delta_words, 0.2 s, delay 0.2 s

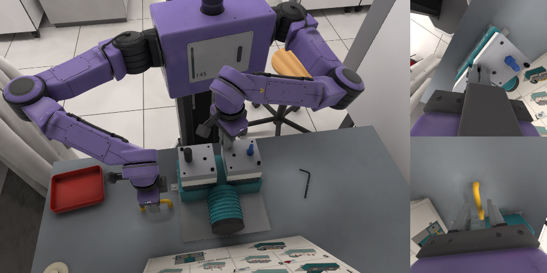R -148 748 313, 0 100 0, -13 0 99, 39. L 54 639 440, 0 100 0, 56 0 -83, 8. Base. Camera 807, -1 81 58, 100 1 0

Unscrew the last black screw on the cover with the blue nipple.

R right 0 L right 1 ccw 44 close 8 B500500500
